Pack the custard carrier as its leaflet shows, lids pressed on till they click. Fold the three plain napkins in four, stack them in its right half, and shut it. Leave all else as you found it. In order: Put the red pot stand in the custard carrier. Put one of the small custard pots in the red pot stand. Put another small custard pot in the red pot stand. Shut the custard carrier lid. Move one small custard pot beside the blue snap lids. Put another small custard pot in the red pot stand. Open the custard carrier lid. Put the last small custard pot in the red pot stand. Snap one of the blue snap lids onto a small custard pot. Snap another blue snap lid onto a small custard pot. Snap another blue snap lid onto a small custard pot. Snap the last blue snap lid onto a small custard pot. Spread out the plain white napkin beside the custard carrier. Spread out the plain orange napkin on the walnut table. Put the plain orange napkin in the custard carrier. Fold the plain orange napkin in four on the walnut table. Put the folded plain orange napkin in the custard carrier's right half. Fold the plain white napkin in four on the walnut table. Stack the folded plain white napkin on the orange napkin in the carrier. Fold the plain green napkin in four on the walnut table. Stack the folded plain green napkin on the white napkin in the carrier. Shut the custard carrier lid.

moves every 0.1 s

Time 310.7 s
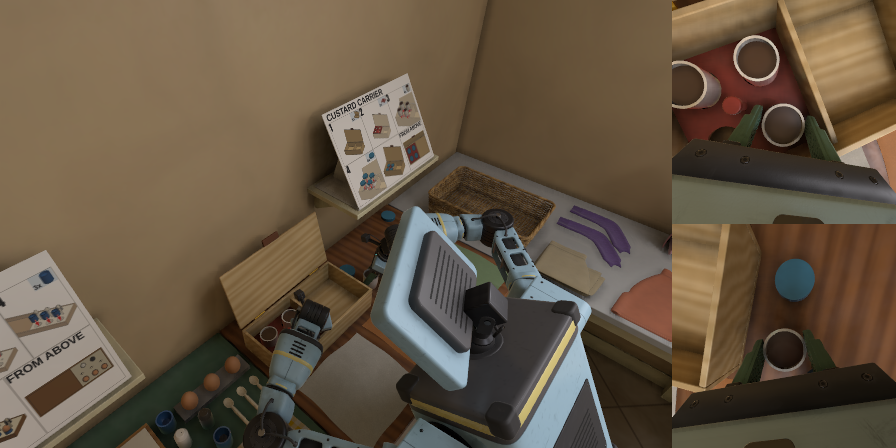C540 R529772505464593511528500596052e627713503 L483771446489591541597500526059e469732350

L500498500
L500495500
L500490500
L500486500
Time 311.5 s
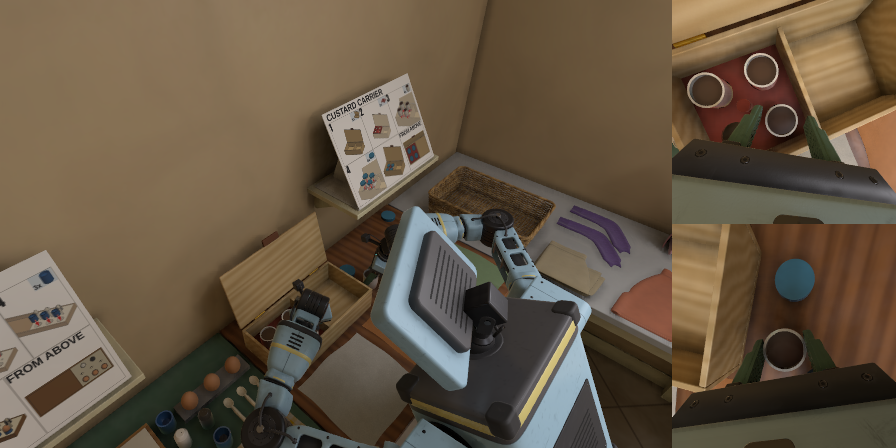C540 R529772505464593511528500596052e627713503 L482760446489591541597500526059e468727351

L496481485499497500500
L495481478498496499508
L493483470497495499500
L491486464497494499504e493490474
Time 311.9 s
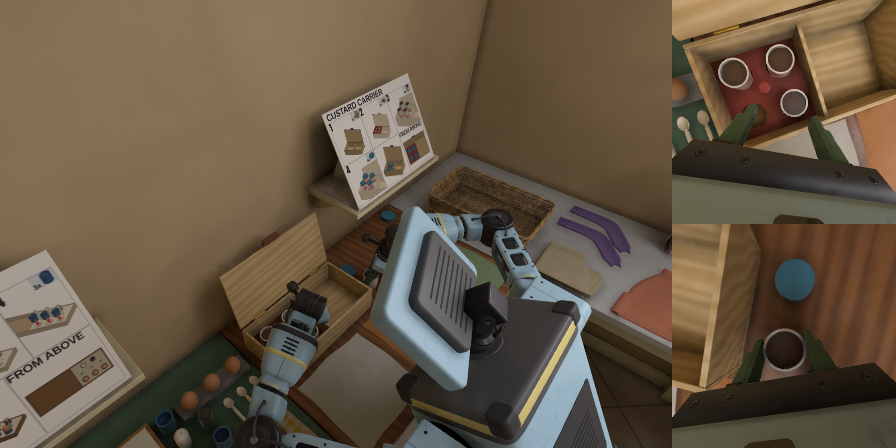C540 R529772505464593511528500596052e627713503 L480751434487592537595500532077e466723345

L490489461497494499500e493490469
L491493459496493498503
L491497458496493498500
L490499458496493498503
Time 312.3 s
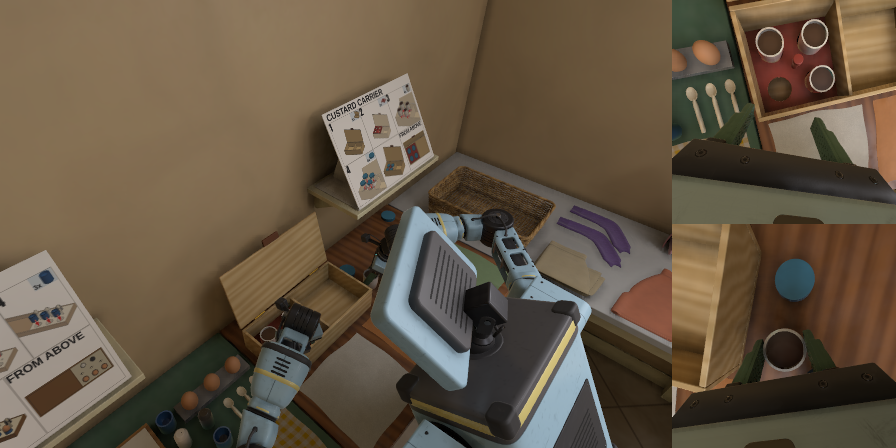C540 R529772505464593511528500596052e627713503 L476748418486594532591500541080e463721330

L490500457496493498500
L491501457496493498500
L491501458496493497500
L491501458496493497505
